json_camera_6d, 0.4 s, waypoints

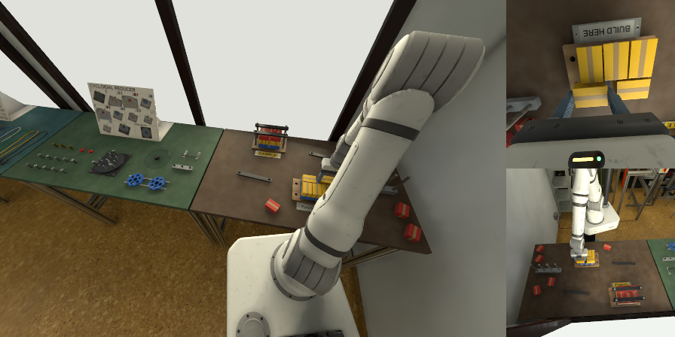R 345 53 783, 0 62 79, -98 -15 11, 59. Base. Camera 741, 0 -61 -79
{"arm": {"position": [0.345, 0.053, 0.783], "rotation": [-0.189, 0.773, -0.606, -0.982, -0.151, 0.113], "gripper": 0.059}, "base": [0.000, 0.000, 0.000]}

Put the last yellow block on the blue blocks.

{"arm": {"position": [0.345, 0.063, 0.794], "rotation": [-0.189, 0.778, -0.599, -0.982, -0.152, 0.112], "gripper": 0.074}, "base": [0.000, 0.000, 0.000]}
